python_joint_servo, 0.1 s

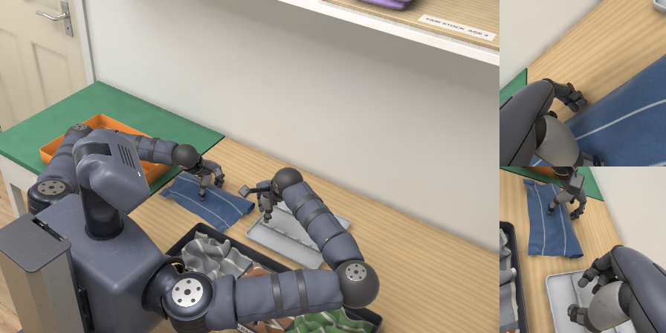R joints 104 51 -93 116 93 -57 14, 488 -107 143, 0 0 -100, 60 80 0, 14, tips 15 26 125, 15 67 125, 6 43 74, -10 40 66, -21 39 59. L joints 80 43 -86 109 46 -78 75, 574 160 18, 0 0 -100, -99 -10 0, 72, tips 15 -3 125, 24 -90 126, 6 -90 125, -10 -40 67, -22 -39 60. Torso joints 545. Camera -437 -707 1183, 64 45 -62, 61 -79 5
right.servo_j([1.815, 0.897, -1.631, 2.019, 1.625, -0.989, 0.236])
right.gripper.move(0.014)
right.move_thumb(0.015, 0.026, 0.125)
right.move_index(0.015, 0.067, 0.125)
right.move_middle(0.006, 0.043, 0.074)
right.move_ring(-0.010, 0.040, 0.066)
right.move_little(-0.021, 0.039, 0.059)
left.servo_j([1.388, 0.756, -1.505, 1.895, 0.804, -1.359, 1.310])
left.gripper.move(0.072)
left.move_thumb(0.015, -0.003, 0.125)
left.move_index(0.024, -0.090, 0.126)
left.move_middle(0.006, -0.090, 0.125)
left.move_ring(-0.010, -0.040, 0.067)
left.move_little(-0.022, -0.039, 0.060)
torso.move(0.545)

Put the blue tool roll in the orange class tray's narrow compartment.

right.gripper.move(0.015)
right.move_index(0.016, 0.068, 0.125)
right.move_little(-0.021, 0.039, 0.058)
left.gripper.move(0.065)
left.move_thumb(0.015, -0.007, 0.125)
left.move_index(0.024, -0.086, 0.126)
left.move_middle(0.006, -0.085, 0.125)
left.move_ring(-0.010, -0.039, 0.066)
